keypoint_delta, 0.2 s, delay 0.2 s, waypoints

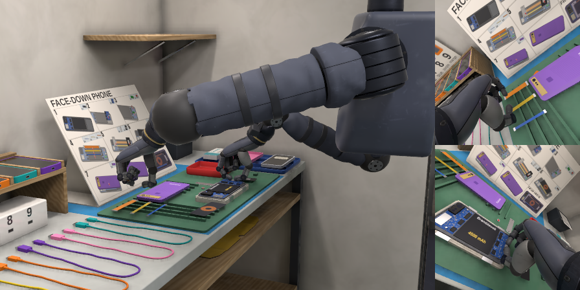R 44 417 1521, -4 100 0, -91 -4 41, 0, tips 18 35 107, 19 55 108, 7 45 62, -10 43 56, -22 42 51. L -190 377 1308, 0 100 0, 91 0 -41, 11, tips 18 -28 106, 18 -65 107, 6 -43 74, -10 -40 66, -21 -39 59. Base. Camera 1291, 0 20 98, 100 0 0

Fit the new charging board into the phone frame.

R502507502496499496496499496t501506496i501493496m500500500r500500500l501499501 L500500500505500498496500502t500500500i500500500m500500500r500500500l500500500 B500500500
